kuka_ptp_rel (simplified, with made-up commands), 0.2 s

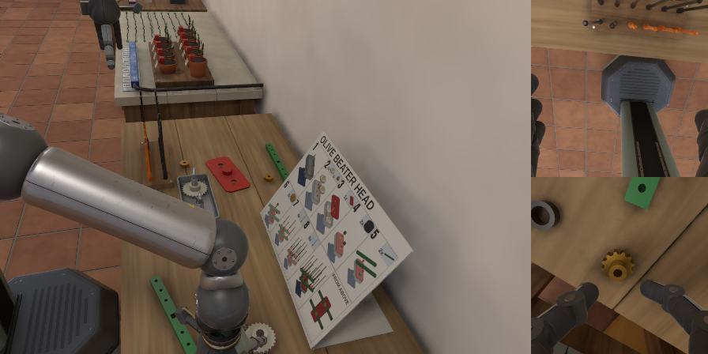R joints 89 58 -124 48 -63 22 46, 516 -639 56, -1 1 -100, 76 64 0, 35, tips 0 -27 145, 23 102 129, 0 25 147, -23 102 129. L joints 143 38 -116 133 -69 36 -88, 383 162 359, 0 0 -100, 0 -100 0, 126, tips 0 76 145, 23 -74 147, 0 -74 147, -23 -74 147. Torso joints 741. Base. Camera 442 -967 746, 28 76 -59, 95 -30 8

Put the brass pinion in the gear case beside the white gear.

R: PTP_REL {A1 -0.28, A2 -0.24, A3 -0.07, A4 -0.45, A5 0.21, A6 0.28, A7 -0.05}
R: GRIP(35.7)
L: PTP_REL {A1 -0.01, A2 -0.06, A3 0.02, A4 -0.03, A5 0.01, A6 0.01, A7 0.03}
